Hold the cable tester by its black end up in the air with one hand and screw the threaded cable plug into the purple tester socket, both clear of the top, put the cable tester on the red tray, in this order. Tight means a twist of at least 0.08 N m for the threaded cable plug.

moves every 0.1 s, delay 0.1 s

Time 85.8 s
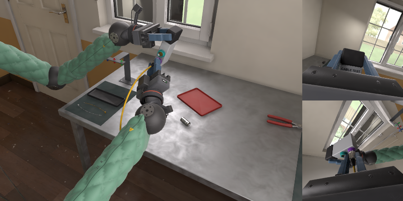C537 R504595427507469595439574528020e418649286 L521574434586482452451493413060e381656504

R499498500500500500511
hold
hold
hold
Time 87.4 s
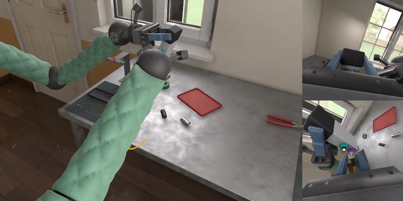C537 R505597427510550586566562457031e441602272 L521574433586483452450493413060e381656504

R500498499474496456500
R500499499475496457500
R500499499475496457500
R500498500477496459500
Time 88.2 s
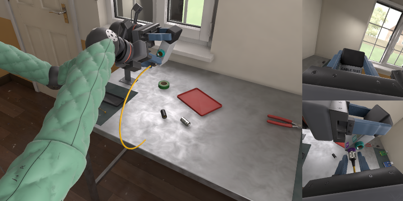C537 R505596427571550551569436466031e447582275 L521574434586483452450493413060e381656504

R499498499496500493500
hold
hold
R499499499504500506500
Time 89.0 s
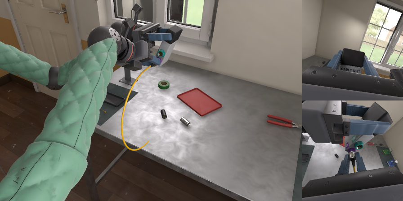C537 R505596427556559558583465456020e446584274 L521574434586482453451493413060e381656503

R498499500523504540500
R498499500523505539500
R498499500523505539500
R498499500522505539500
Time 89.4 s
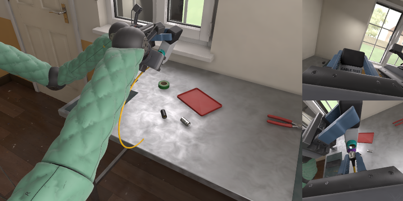C537 R505596427522559578580534451020e443595272 L521574433586482452451493413060e381656503

R498498500522504540500
R498498501523504540500
R499498500523505540500
R499498500522505540500
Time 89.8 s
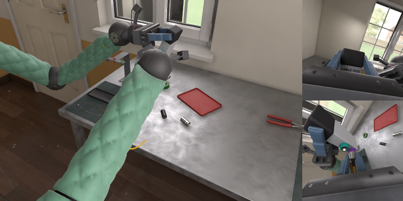C537 R504596427498534594540586470020e438613275 L521573433586482452451493413060e381656503

R499498500522505540500
R500498500518504533500
R500498500514503525500
R500498499511503521500
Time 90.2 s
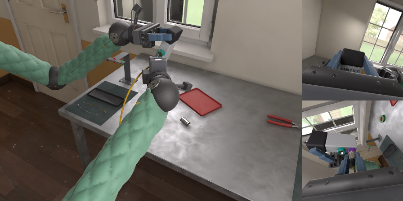C537 R504595427493503600491600496020e430630279 L521574433586483452451493413060e381656503

R500498499509502518500
R499498499509502517500
R499498500509502516500
R499498500509502516500
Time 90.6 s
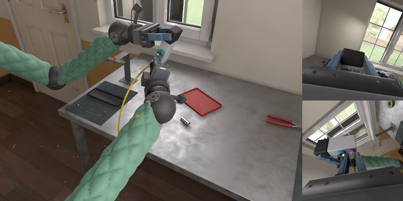C537 R504595427497488599466594510020e426638282 L521573434586483452451493413060e381656504

R499498500509502516500
R499498500510502516500
R499497499510501516500
R499497499506501511500
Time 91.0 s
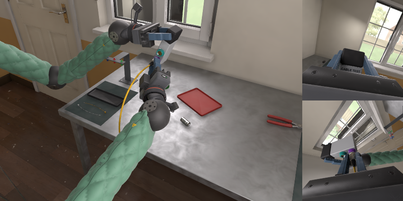C537 R504595427503474596446581524020e420646285 L521573434586484452450493413060e381656504

hold
R499498500501500501500
R499498500
hold
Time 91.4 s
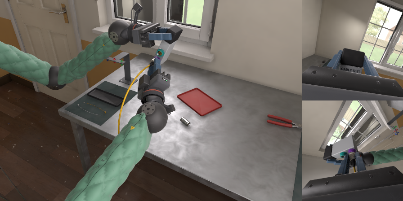C537 R505595427505472596443578525020e420647285 L521573434586483452451492413060e381656504

hold
R499497500501500501521
hold
hold
hold
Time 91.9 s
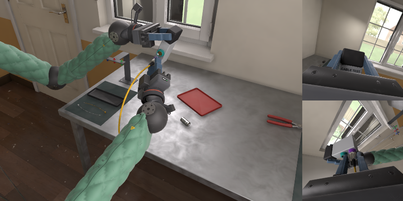C537 R505595427505472596442578526041e420647285 L521574434586483452450493413060e381656504

R498499499500500500519
R499504488
R501510473
R503515461499500497500
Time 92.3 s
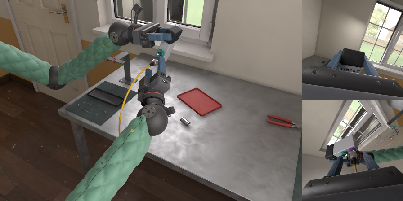C537 R505598422505472596442578526060e417648282 L521574434586483452450493413060e381656504

R503519454497500493500
R502522455494499490500 L496499511502500503500
R502524456492498486500 L492502529504499508500
R501523462491498484500 L488504544506499511500e489475545
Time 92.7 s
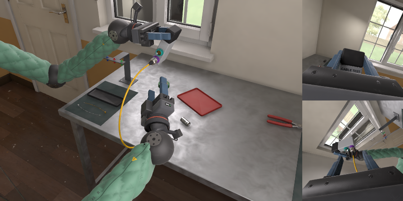C537 R507608401500480598455587518060e411648269 L520574440587489452452493413060e379653510

R500520468491498484500 L487505550507499513500e486469552
R500516473492499486500 L486505554507499514500
R501514476493499488500 L486505554508499514500
R500509484495499493500 L486505553508499514500
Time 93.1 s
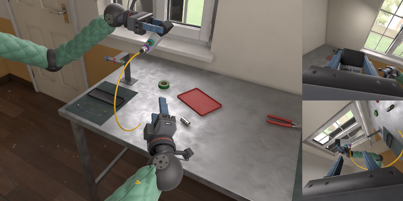C537 R507616389495492600474596506060e409644261 L514577462588512454454493411060e371640533

L487506552508499515500
L490507553508499514500
L494508554508499514500
L501511552508499515500
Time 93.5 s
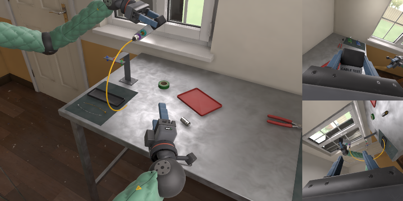C537 R507617387495494600476597504060e409644260 L511582486583536458457495410060e363625548

R499499499 L507513552508499515500
L512515547508499514500
L517515547508499514500
R499498498 L520516546508499514500
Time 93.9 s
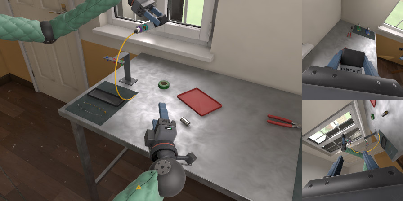C537 R507617388495494600476597504060e409644260 L515588506575555463458496409060e364616553

L519516545508498514500
L519516544507498513500
L521516543507499513500
L527519534508502512500
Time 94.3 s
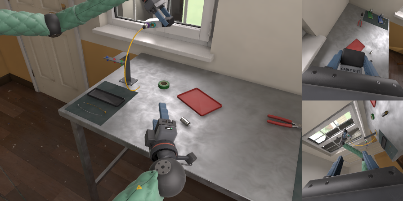C537 R507617388495494600476597504060e408644260 L526598530560575472460498408060e376605551

L533521521508505511500
L538523501506507508500
L539520482504510504500
L538519469503512502500
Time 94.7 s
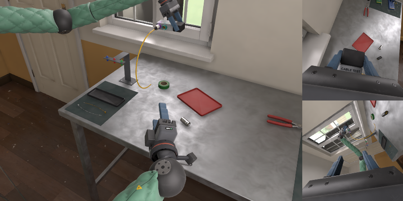C537 R507617388495494600476597504060e408644259 L543609532547583472449500414060e394598539

L533517462502512501500
L530520457501512500500
L526521457501511499500
L522523456500511499500e538497452
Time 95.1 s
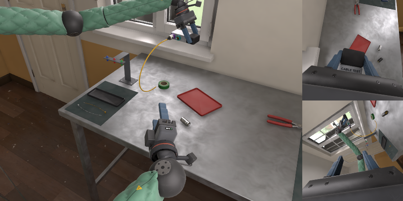C537 R507617387495494600476597504060e408644259 L557618516541584465435500424060e409596524

R499498500 L519524455500511500500e536496450
L516526455501511500500e533496450
L513525457501510499500e531494454
L510523460501509500500e528492453
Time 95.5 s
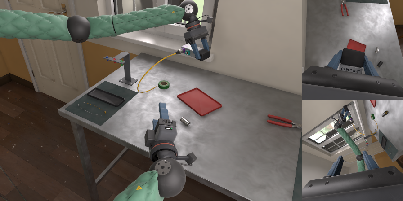C537 R507617387495494600476597505060e408644259 L565630496535584458423500436060e418597509

L508520466500508500500e527488454
L506516471500507500500
L504511478500505500500
L501506485500503500500
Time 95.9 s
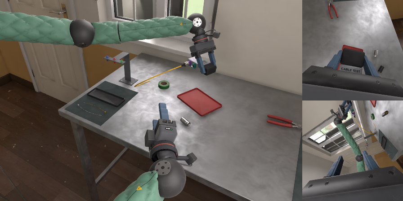C537 R507617387495494600476597505060e408644259 L569639483530584455416500445060e424596498

R499499500 L498501495
hold
hold
hold
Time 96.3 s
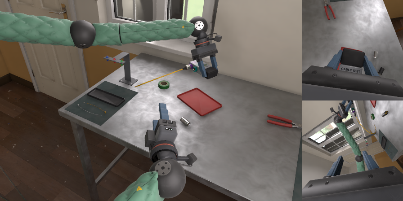C537 R507617387495494600476597505060e408644259 L569640482530584455416501446060e425597497

hold
L497497500501500500500
R499498502
hold
hold
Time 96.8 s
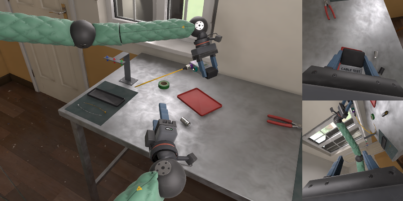C537 R507617388495494600476597505060e409644260 L569640482530584455416501446060e425596497

hold
hold
Le513481482
Le513476486
Le513474487
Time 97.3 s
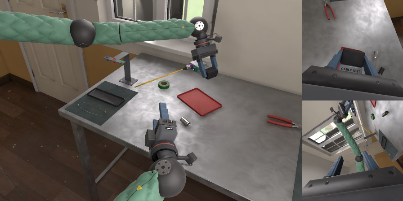C537 R507617388495494600476597505060e409644260 L569640481529585455416501446060e425594498

Le513476485
Le514477483
Le515479480
Le515481479
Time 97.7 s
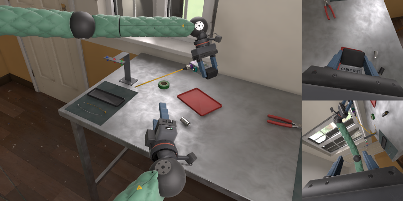C537 R507617388495494600476597505060e409644260 L569640482530584455416501446060e424589502

Le514484478
Le515484476
R498498500500500499500 Le515485475
Le515488474
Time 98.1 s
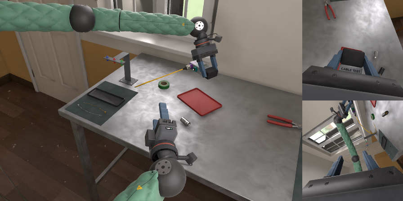C537 R507617388495494600476597505060e408643260 L569640482530584455416501446060e425580504

Le515490473
Le516491471
Le515493471
Le516495470
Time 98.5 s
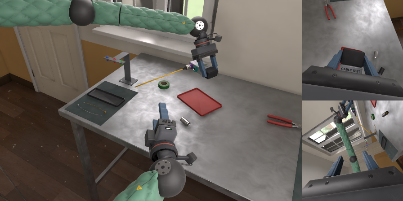C537 R507617388495494600477597505060e408643260 L569640482530584455416501446060e426573505

Le515497470
Le516499469
Le516501468
Le515502468
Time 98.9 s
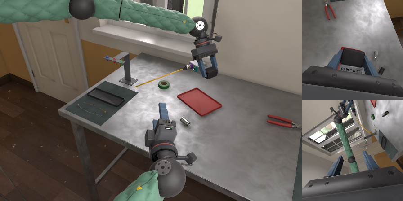C537 R507617388495494600477597505060e408644260 L569640482530584455416501446060e427566503

Le515504468
Le515507468
Re505504510 Le514510468
R499498501e505504510 Le514511467
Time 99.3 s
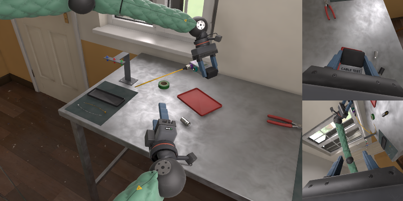C537 R507617387495494600477597505060e408644260 L569640482530584455416501446060e428559500

Le514513469
Le515510467
Le513515467
Le513520469
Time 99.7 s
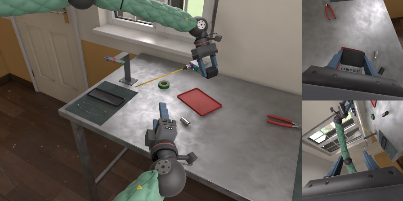C537 R507617388495494600477597505060e408644260 L570639481530584455416501446060e430555496

Le512521470
Le512521470
Le513520470
Le512520470
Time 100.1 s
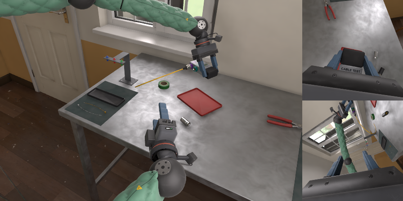C537 R507617388495494600477597505060e408644260 L569640482530584455416501446060e430555496

Le512520470
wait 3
R499500500 L496500501
R499505500e505508508 L496504501e509535479
R498512501e505515508 L496510501e509541479
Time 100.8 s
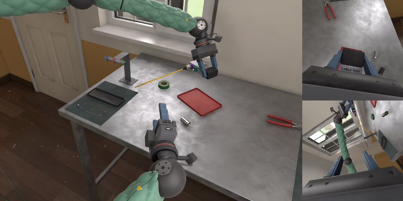C537 R507618387495494600477597505060e408645260 L569641482530584455416501446060e430556496

R498518501e505520508 L497517500e509546479
R499521500e504522509 L497521500e509549479
R499523500e503523509 L496523500e509550479
R499520501e504521508 L496519501e508547479
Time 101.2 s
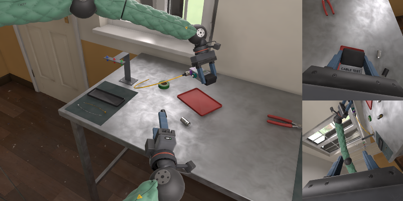C537 R507629387495494600477597505060e408654260 L569651482529584455416501446060e430567496

R498518501e505520508 L496516501e508546479
R498517500e505520508 L496515500e508545480
R499516500e505520508 L496515500e508545479
R499518501e505521508 L496517501e509546479
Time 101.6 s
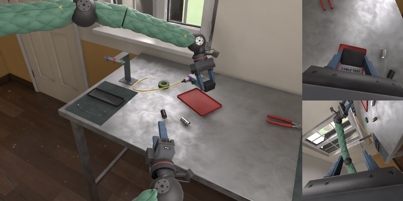C537 R507637388495494600477597505060e408663260 L569660482530584455416501446060e430575496

R499518501e505521508 L497517501e508546480
R499518500e505521507 L497517500e508545480
R499519500e504522507 L496518500e508546480
R498519500e504522508 L496517500e508546481
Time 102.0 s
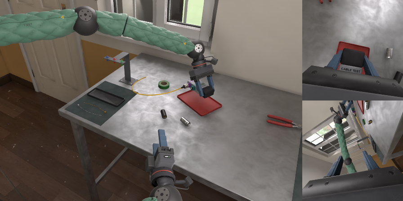C537 R507646388495494600477597505060e408672260 L570669482530584455416501446060e430584496

R498517501e504521507 L496517500e508545481
R499514501e505520507 L496515500e508543481
R499511500e506518506 L496510500e508539482
R499505500 L497503501
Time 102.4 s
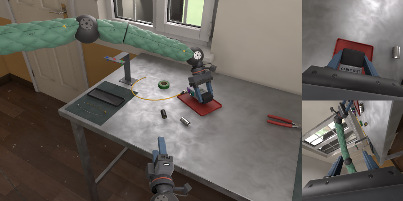C537 R507654388495494600476597505060e408680260 L569676482530584455416501446060e430592496

hold
hold
hold
hold
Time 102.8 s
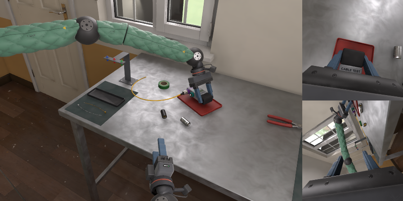C537 R507654388495494600477597505060e409680260 L569676482530584455416501446060e430592496

hold
L496500500
L495502500500500501500
L495503501
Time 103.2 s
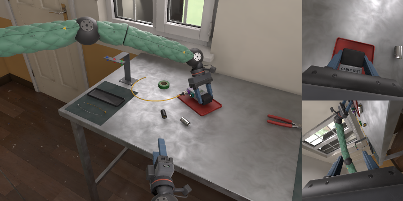C537 R507654388495494600477597505060e409681260 L569677482529584455416500446060e430593496

L495503500
L496503500e507531483
L496503500e508535484
L496505501
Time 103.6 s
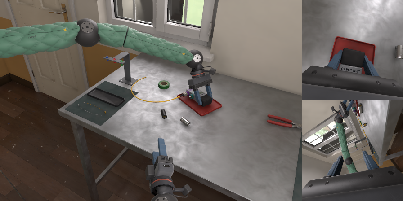C537 R507654387495494600477597505060e408680260 L569680481529584455416500446060e430596497

L496504502
L496504500
L496497500
hold
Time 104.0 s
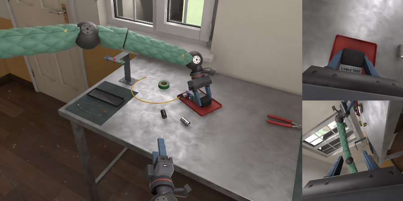C537 R507654388495494600477597505060e408680261 L569681482529584455416500446060e430598497

hold
hold
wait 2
L496498500500500500510
hold
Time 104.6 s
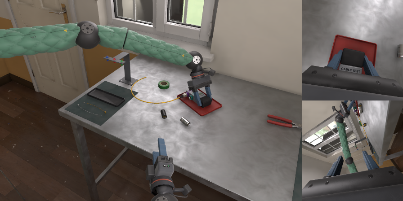C537 R507654388495494600477597505060e408680260 L569681482529584455416500446060e430597497

hold
L497498499
L497497500
L493487506
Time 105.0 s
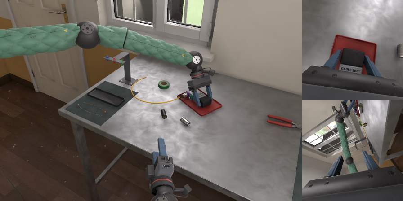C537 R507654388495494600477597505060e408680261 L569681482529584455416500446070e430598497

Re504501507 L488474513500500500520e497503507
L483463515e493493517
L479461514e488490522
R498498501 L478459511e488486520
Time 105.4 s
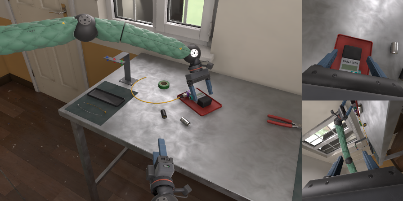C537 R507654388495494600477597505060e408679260 L564670487529584455416500446090e422587511

L478461509e488485516
L479462506e490483512
L479465504
L480469502
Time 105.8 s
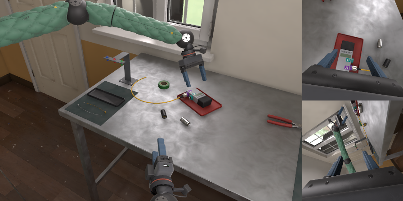C537 R507654388495494600477597504060e408680261 L555653490529584455416500446090e413574523

R499498499 L482474502
L489483502
hold
L498499499
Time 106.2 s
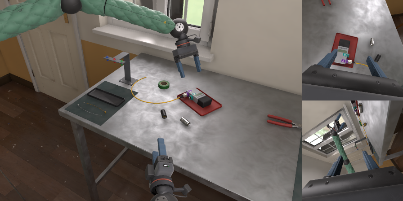C537 R507654388495494600477597504060e408680261 L549644491529584455416500446090e409569527

hold
hold
R498498500
hold
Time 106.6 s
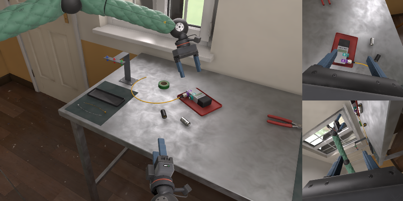C537 R507654388495494600477597504060e408680261 L549645491529584455416500446090e408569527

hold
L499498500
hold
hold
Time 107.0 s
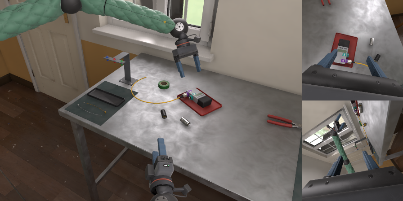C537 R507654388495494600477597504060e408680261 L549645491529584455416500446090e409569527

hold
hold
hold
hold
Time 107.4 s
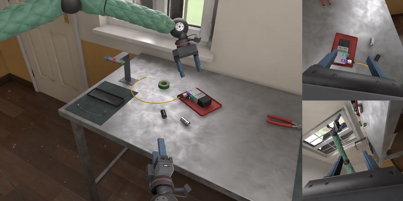C537 R507654388495494600477597504060e408680261 L549645491529584455416500446090e409569527

done
